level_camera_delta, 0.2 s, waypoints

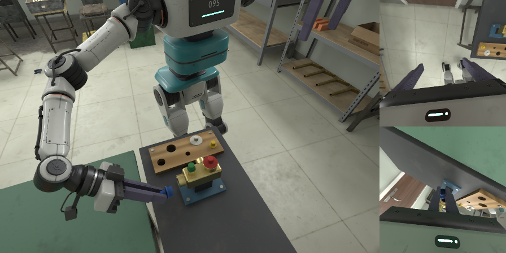R -91 526 227, 78 62 8, -37 37 85, 15. L 373 236 595, 0 100 0, -84 0 -54, 128. Base. Camera 610, -1 74 68, 100 2 0

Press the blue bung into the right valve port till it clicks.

R494500515513501494485 L500500500 B500500500
